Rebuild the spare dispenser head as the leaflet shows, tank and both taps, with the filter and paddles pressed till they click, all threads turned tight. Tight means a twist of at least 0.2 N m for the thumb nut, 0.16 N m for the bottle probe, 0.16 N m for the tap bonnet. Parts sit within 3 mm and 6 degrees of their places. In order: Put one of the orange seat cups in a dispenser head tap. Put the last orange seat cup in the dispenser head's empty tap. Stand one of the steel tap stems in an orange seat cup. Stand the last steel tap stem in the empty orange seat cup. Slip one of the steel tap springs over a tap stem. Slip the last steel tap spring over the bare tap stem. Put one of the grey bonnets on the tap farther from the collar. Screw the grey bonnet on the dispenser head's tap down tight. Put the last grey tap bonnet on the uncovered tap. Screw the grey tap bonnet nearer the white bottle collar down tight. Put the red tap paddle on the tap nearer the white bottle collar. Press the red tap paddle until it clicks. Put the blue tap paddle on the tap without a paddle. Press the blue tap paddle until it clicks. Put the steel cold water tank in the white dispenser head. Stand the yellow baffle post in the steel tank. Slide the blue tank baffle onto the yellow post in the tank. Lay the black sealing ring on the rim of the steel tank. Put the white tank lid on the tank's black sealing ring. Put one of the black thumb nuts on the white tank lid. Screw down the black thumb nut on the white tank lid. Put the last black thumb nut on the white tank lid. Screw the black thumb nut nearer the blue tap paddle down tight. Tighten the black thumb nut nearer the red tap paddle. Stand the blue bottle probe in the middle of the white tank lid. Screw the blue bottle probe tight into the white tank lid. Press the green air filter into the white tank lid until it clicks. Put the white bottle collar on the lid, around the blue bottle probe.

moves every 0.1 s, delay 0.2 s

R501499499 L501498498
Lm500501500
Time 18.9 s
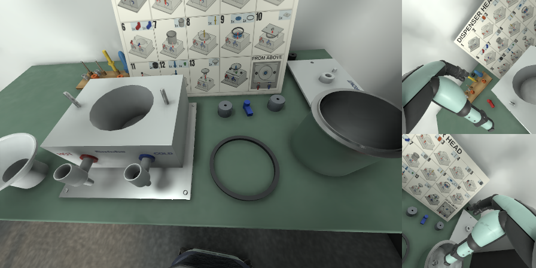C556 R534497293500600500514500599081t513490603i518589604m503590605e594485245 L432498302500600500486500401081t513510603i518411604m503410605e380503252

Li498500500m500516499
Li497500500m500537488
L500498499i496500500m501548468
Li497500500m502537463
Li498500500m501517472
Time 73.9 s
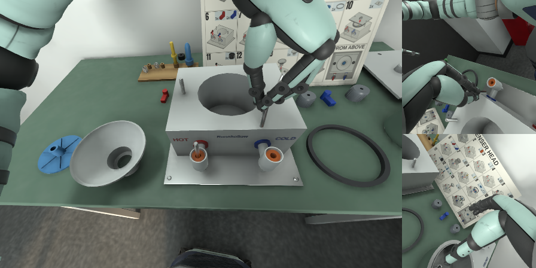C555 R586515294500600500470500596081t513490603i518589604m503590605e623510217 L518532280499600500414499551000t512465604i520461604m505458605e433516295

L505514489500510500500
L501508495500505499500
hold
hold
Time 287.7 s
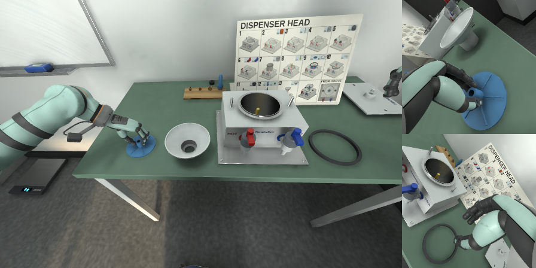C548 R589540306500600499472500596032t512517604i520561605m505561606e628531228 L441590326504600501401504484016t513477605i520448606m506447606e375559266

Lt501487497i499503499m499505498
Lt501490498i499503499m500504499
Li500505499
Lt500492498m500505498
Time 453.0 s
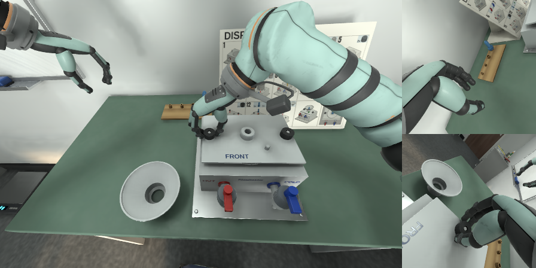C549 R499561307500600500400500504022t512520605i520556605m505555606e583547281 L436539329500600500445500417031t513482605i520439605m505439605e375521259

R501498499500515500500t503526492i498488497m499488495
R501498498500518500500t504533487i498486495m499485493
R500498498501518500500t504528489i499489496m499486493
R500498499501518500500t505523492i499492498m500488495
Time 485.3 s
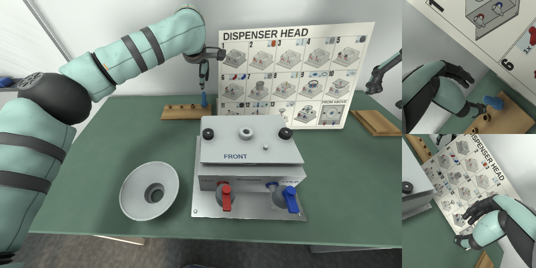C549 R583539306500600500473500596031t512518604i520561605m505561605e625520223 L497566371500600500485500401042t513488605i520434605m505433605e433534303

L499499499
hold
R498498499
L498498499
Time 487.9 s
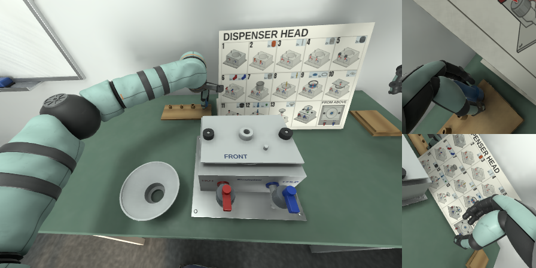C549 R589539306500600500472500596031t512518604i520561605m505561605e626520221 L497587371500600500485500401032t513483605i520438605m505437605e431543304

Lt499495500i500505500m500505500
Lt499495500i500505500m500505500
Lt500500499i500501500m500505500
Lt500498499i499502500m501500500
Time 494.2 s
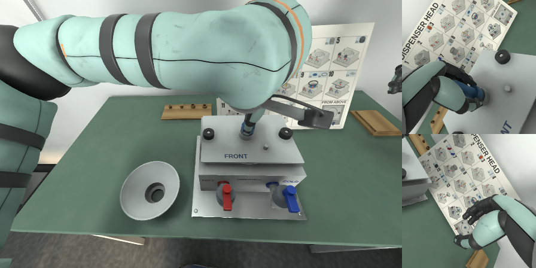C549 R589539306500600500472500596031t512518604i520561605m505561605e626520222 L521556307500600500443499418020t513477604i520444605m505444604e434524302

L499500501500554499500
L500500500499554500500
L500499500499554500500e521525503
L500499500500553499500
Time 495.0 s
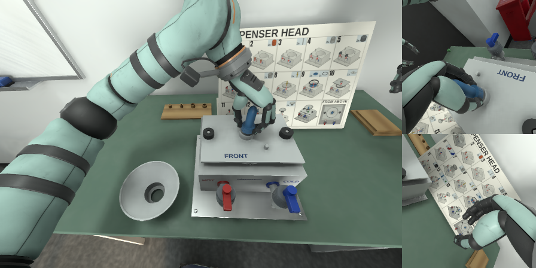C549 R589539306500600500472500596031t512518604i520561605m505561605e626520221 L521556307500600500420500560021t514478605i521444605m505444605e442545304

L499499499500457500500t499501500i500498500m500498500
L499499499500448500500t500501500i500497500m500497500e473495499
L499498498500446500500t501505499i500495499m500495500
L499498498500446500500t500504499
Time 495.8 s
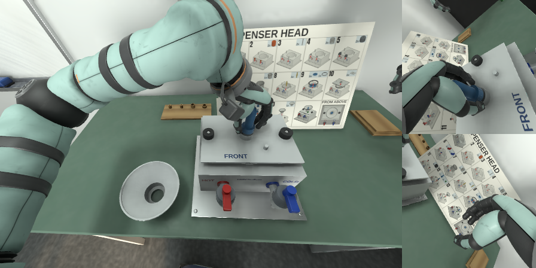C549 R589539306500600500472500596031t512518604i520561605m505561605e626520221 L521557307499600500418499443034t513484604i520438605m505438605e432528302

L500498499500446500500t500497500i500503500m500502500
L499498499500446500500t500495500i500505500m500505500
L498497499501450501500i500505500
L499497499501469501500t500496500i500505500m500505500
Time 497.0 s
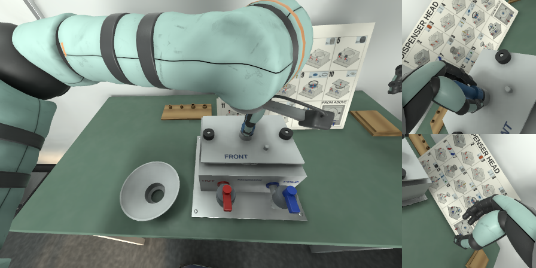C549 R589539306500600500472500596031t512518604i520561605m505561605e626520221 L521557307499600499443499418022t513479604i520445606m505444605e434525302

L499498500500553499500i499508498
L499498499499553500500m500507498e510534503
L499498500499554500500
L499498500500554499500
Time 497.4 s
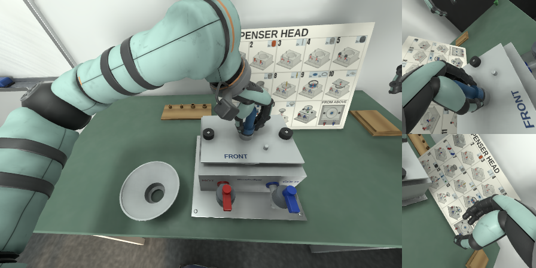C549 R589539306500600500472500596031t512518604i520561605m505561605e626520221 L521557307499600500401499486021t514478604i520445605m505445605e432542304

L499498499500551499500t499490498i499506498m500505498
L499498499499533500500t499497499i500502499m500502499
L500498499500509500500t500501500i500499500m500499500
L499498499500480500500t500501500
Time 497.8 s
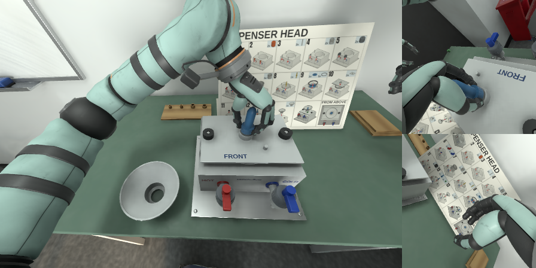C549 R589539306500600500472500596031t512518604i520561605m505561605e626520221 L521557307500600500418500557021t514479604i520445605m505445605e442545304

L498498499500457501500t499502500i500498500m500498500e476502500
L499498499500448500500i500498500m500497500
L499498499500446499500t499505500i499494500m500494500
L499498499500446500500t499504500
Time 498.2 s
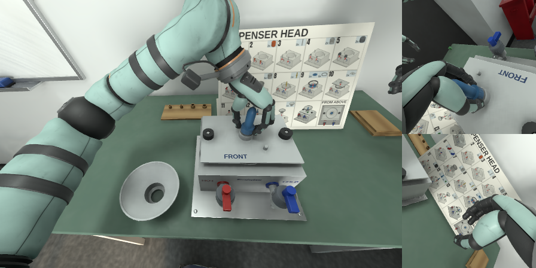C549 R589539306500600500472500596031t512518604i520561605m505561605e626520221 L521557307499600500402499522025t514481604i521443606m505443605e434544304

L499498498500446500500t499502500e497465496
L500498498501446499500
L500498499501446499500
L499498499500446500500
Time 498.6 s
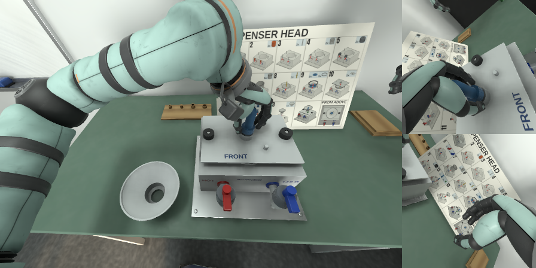C549 R589539306500600500472500596031t512518604i520561605m505561605e626520221 L521557307499600499418499443034t513484604i520437606m505437605e431528302

L499498499500446500500t499497501i500504500m500503500
L499498498500446500500t499495501i500506500m500505500
L499497499501449501500t500495500i500506500m500505500
L499497499501469501500t500493500i500507500m500506500e529479483
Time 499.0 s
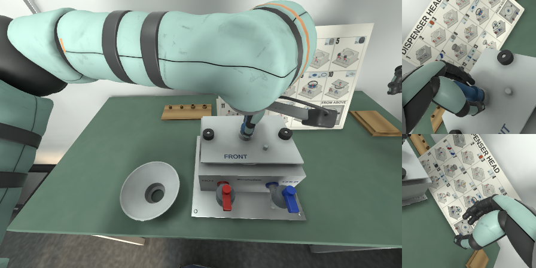C549 R589539306500600500472500596031t512518604i520561605m505561605e626520222 L521557307501600499496499400030t513482605i520440606m505439606e446505294

L499498498500495501500t500498500i500507500m500506500
L498499499500522500500i500507500m500501500
L498499499500543500500t501494498i500503498m500503498
L498499499500552500500t501488497i499504498m500504498
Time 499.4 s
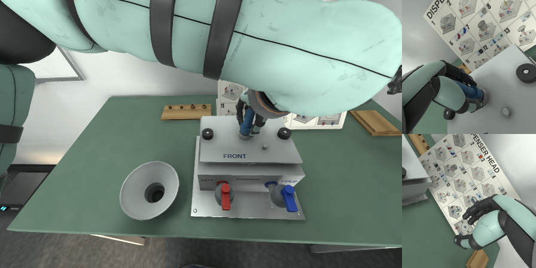C549 R589539306500600500472500596031t512518604i520561605m505561605e625520222 L521557307500600500516500401023t512479605i520445606m505443606e449502293

L499499499500554500500t501484495i499506497m500506497e462560524
L499499499500554500500t500485496m500506498
L499499500500554500500i499508498
L499498500500554499500
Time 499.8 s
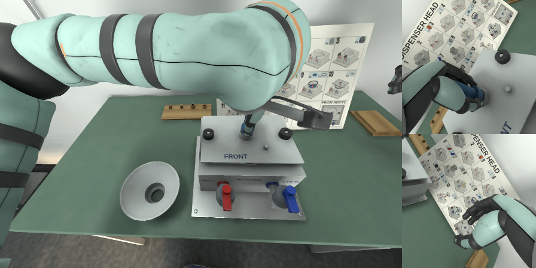C549 R589539306500600500472500596031t512518604i520561605m505561605e626520221 L522557307499600500434499425020t514478605i520446605m505444605e433525302

L499498500499554499500
L499499500499554500500e510535503
L499499500500553499500
L499498500500554499500
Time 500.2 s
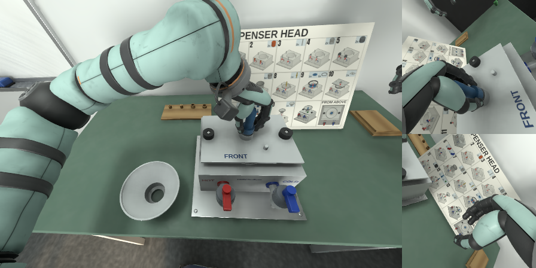C549 R589539306500600500472500596031t512518604i520561605m505561605e626520221 L521557307499600500401499486020t514478605i521445606m505444605e432541304

L500498500499551500500t498486496
L500498500499532499500
hold
hold
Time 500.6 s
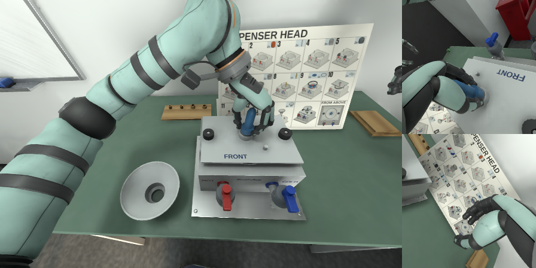C549 R589539306500600500472500596031t512518604i520561605m505561605e626520222 L521557307499600500418500557020t515478605i521445606m505444605e442545304

hold
L500498500500502500500t498489497i499506498m500504498
L500498499500499500500t499496499i499502499m500502499
L500498499500478500500t500501500i500499500m500499500e488504501
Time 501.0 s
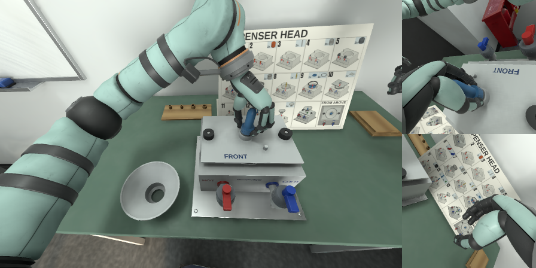C549 R589539306500600500472500596031t512518604i520561605m505561605e626520222 L521557307500600500420500560020t514478605i521445606m505444605e442545304

L500498500500457500500t500501500m500499500
L499498500500448500500t500501500i500498500m500498500
L499498498500446500500t501501500i500498500m500497500e477484498
L499498497500446499500t501505500i500493500m500494501
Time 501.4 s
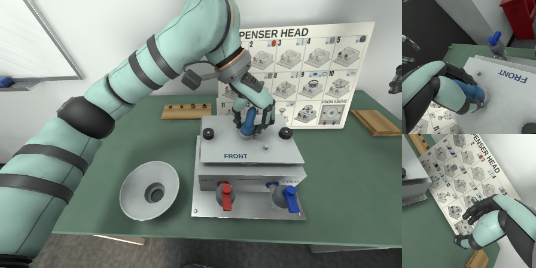C549 R589539306500600500472500596031t512518604i520561605m505561605e626520221 L521557307499600500402499521024t514480605i521443606m505443605e433542304

L499498498500447499500t500505500i499494500
L499498499500446500500t499503500m500497500
L500498499500446500500i499499500e521456492
L500498499501446500500
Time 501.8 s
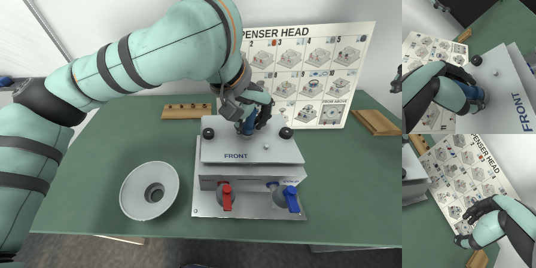C549 R589538306500600500472500596031t512518604i520561605m505561605e626520221 L521557307499600499424499435035t514485605i520437606m505438606e431527302

L499498499501446500500t499495500i500504500m500503500
L499498498500446500500t499494500i500506500m500505500
L499497499500449500500t499494500i500507500m500505500
L499497499501469501500t500494500i500507500m500505500
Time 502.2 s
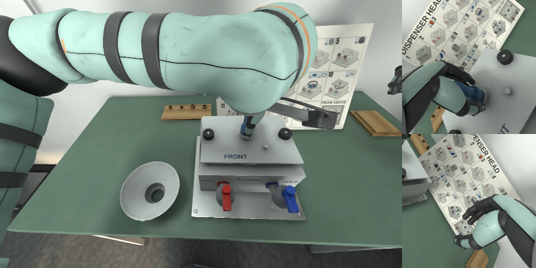C549 R589539306500600500472500596031t512518604i520561605m505561605e626520222 L521557307501600499486499401031t513483605i520439606m505439605e446505294

L499498499500495501500t500499500i500507500m500505500
L498500499499522500500t501498500i500503500m500501500
L498500499500543500500t501493498i499504498m500503498e465542528
L498499498500552500500t500487497i499505498m500504498
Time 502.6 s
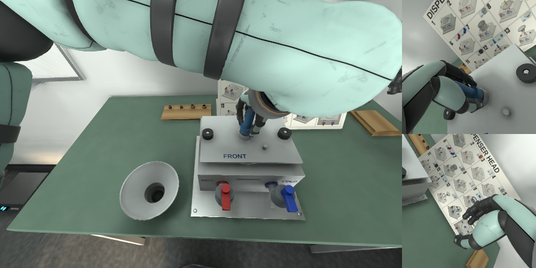C549 R589539306500600500472500596031t512518604i520561605m505561605e625520222 L521557308500600500516500401023t513480605i520445606m505443606e449502292

L499499499500554500500t500484495i499507497m500506497
L499498499500554500500m500506498
L499498500500554499500i499508498
L499498500500554499500t499486496
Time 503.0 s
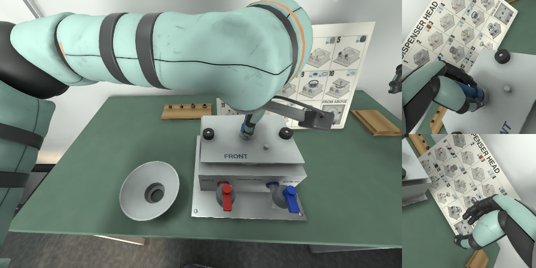C549 R589539306500600500472500596031t512518604i520561605m505561605e626520221 L521557307499600500434499425021t514478604i520445605m505444605e433524301

L499498500500554499500e499544505
L499498500499554500500
L499498500499554500500
L500498500499554499500
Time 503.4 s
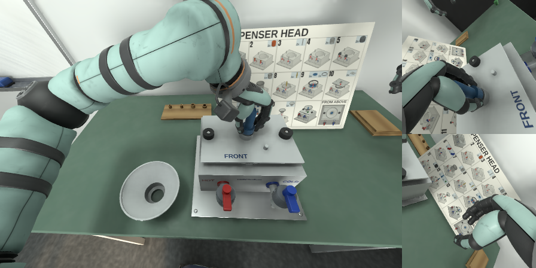C549 R589539306500600500472500596031t512518604i520561605m505561605e626520221 L521557307499600500401499486021t514478604i521446606m505444605e432541304

L500498500499551499500t499489497i499506498m500504498
L500498500500533499500t499496499i500502499m500501499
L500498500500509499500t500501500i500499500m500499500
L499498499500480500500t499501500i500499500e490504500
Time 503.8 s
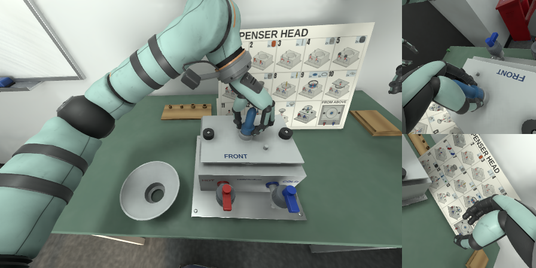C549 R589539306501600500472500596031t512518604i520561605m505561605e626520221 L521557307500600500418500557021t514478604i521445606m506444605e442544304

L499498499500457501500t499502500i499498500m500498500
L499498499500448500500t500502500i499498500m500497500
L499498499500447499500t500505500i499493500m500494500e477484498
L499498499500446499500t500504500m500496501
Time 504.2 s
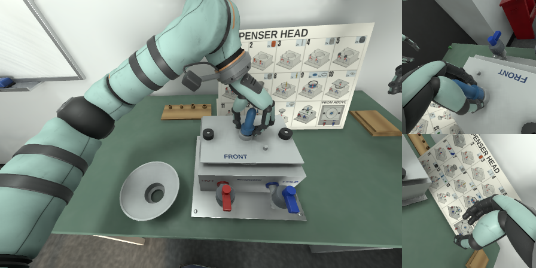C549 R589539306500600500472500596031t512518604i520561605m505561605e626520221 L521557307499600500401499511026t514481605i521443606m506442605e433542304

L499498498500446500500t499502500i500496500
L499498498500446500500e508461495
L500498498500446499500
L500498499501446499500
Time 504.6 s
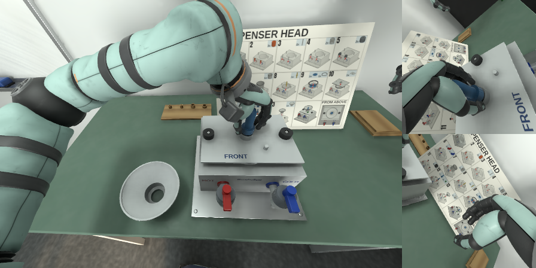C549 R589539306500600500472500596031t512518604i520561605m505561605e626520221 L521557307499600499418499443034t513484605i520437606m506438606e431527302

L499498499501446500500t500496500i500505500m500504500
L499497499500446501500t500494500i500507500m500506500
L499497499500450501500t500494500
L499497499501469500500t500495500i500507500m500506500
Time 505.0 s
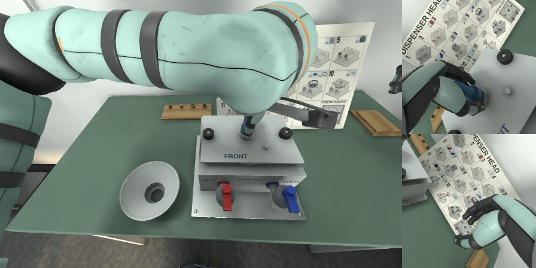C549 R589539306500600500472500596031t512518604i520561605m505561605e626520221 L521557307501600499486499401030t513483605i520439606m506440606e446505294

L499498499500494500500t500500499i500507500m500506500
L498500499499522501500i500507499m500501499e482522517
L498500498500543500500t500495499i499503499m500503498
L498499498500552500500t500488498i499504498m500504498
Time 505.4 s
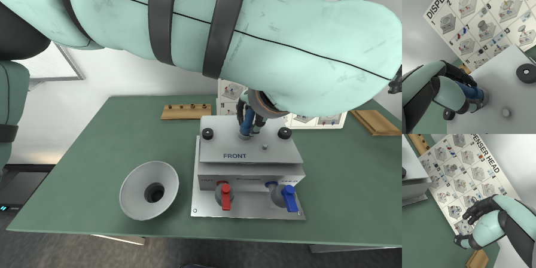C549 R589539306500600500472500596031t512518604i520561605m505561605e625520222 L521557307500600500516500401023t513480605i521446606m506444607e449502292

L499499498500554500500t500483497i498506498m500507498
L499499499500554500500i498508497
L498499500499554499500m499508497
L498499500499554499500e486551508
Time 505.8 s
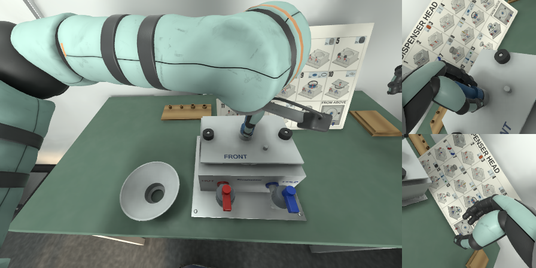C549 R589539306500600500472500596031t512518604i520561605m505561605e626520222 L522557307499600500434499425020t514478605i520446606m506444606e433523301

L498499500500554499500t499486496
L499499501500554499500
L499498501500554499500
L499498501500554500500e529517502
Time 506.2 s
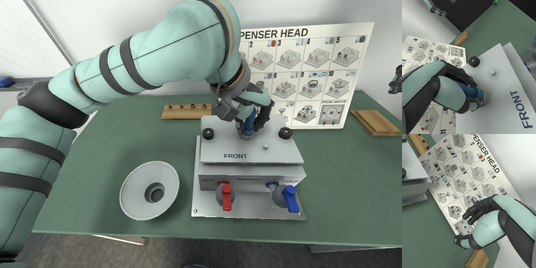C549 R589539306500600500472500596031t512518604i520561605m505561605e626520221 L521557307499600500401499486020t515478605i520446605m505445605e431540304

L499499501499550500500
L500498500499532499500t496486496m500507498
L500498500
hold
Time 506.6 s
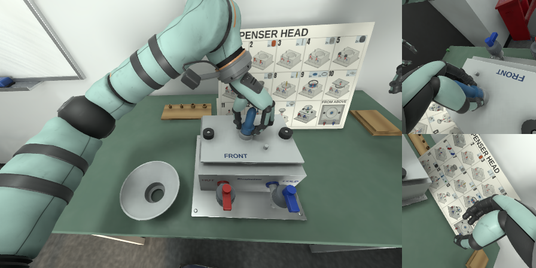C549 R589539306500600500472500596031t512518604i520561605m505561605e626520222 L521557307500600500419500559020t515478605i520445605m505445605e442544304

hold
L499499499
Lt495486496
hold
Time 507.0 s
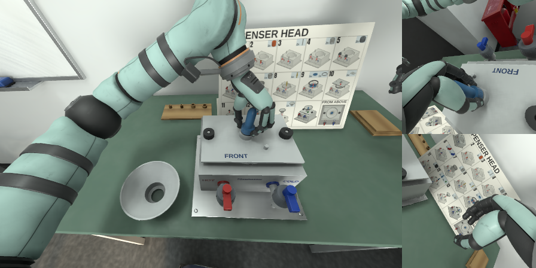C549 R589539306500600500472500596031t512518604i520561605m505561605e626520222 L521557307500600500420500560020t514478605i520446605m505445606e442544304

hold
L500498501500501500500t497488497i499507499m500506498
L501498501500499500500t499495499i500503499m500503499
L501498501500479500500t501500500i500500499m500500499
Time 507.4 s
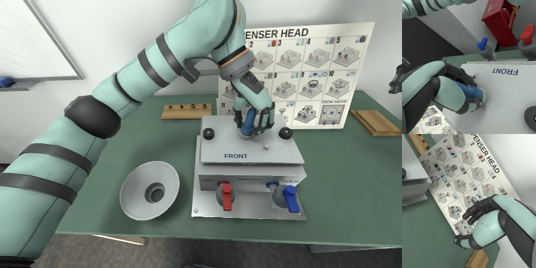C549 R589539306500600500472500596031t512518604i520561605m505561605e626520222 L521557307500600500420500560020t513478605i520446605m505444606e442544304

L500499501500457500500t500501500i500499500m500499500
L499499500500448499500t500501500i499498500m500498500
L499498499500446499500t500502500i499498500m500497500e477484498
L499497498500446499500t501504500i499496500m500495500
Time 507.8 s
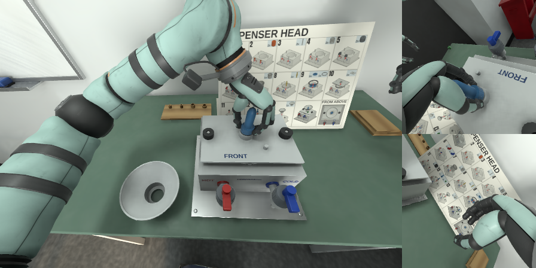C549 R589539306500600500472500596031t512518604i520561605m505561605e626520221 L521557307498600500402498522024t513480605i521444606m505444606e433541304

L499497498500446499500t500505500i500494500m500494500
L499498498500446499500t500503500m500496500
L500498499500446499500e520458492
L500498499500446500500t500499500
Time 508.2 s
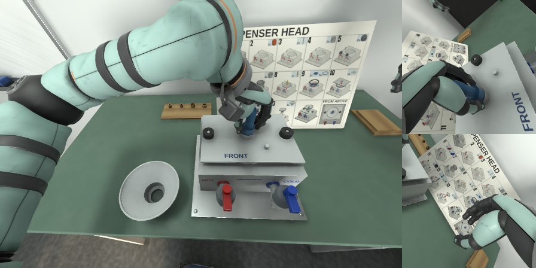C549 R589538306500600500472500596031t512518604i520561605m505561605e626520221 L521557307499600499418499443033t513484605i520439606m505438606e431525301

L499498498500446500500t500495500i500504500m500504500
L499498499501445500500t500493500i500506500m500506500
L499497499501449501500t500493500i500506500
L499497499501470501500t500494500i500506500m500506500
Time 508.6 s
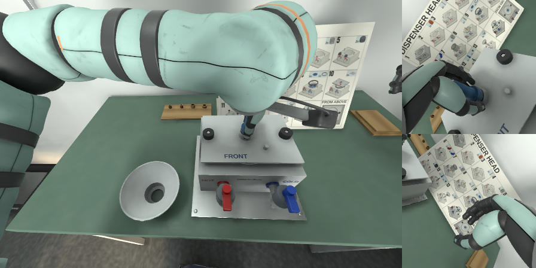C549 R589539306500600500472500596031t512518604i520561605m505561605e626520221 L521557307501600499486499401031t513482605i520439606m505439606e446504294

L499498499500495500500t500500499i500506500m500506500
L498500499499522500500i500506499m500501499
L499500499499543500500t500494498i499502499m500503498e465541528
L499499498500552500500t500488498i499503499m500504498
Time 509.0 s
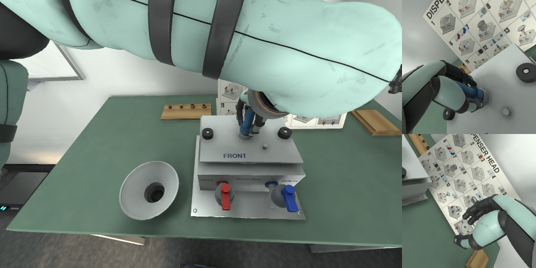C549 R589539306500600500472500596031t512518604i520561605m505561605e625520222 L521557307500600500516500401023t513480605i520445606m505444607e449501292

L499499498500554500500t501483496i499505498m500507497
L499499499500554500500t500483496i499507498m500507498
L499499500500554499500
L499499500500553499500
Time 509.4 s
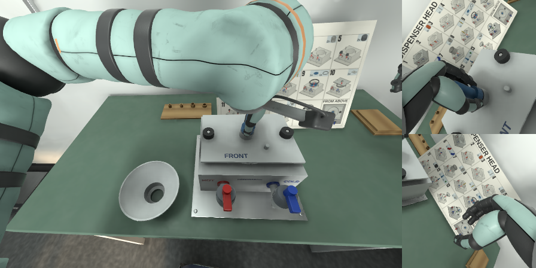C549 R589538306500600500472500596031t512518604i520561605m505561605e626520221 L521557306499600499442499418021t513478605i520445605m505444605e433522301

L499499500500554500500e498544505
L499499500499554500500
L499499500499554499500
L500499500499554499500
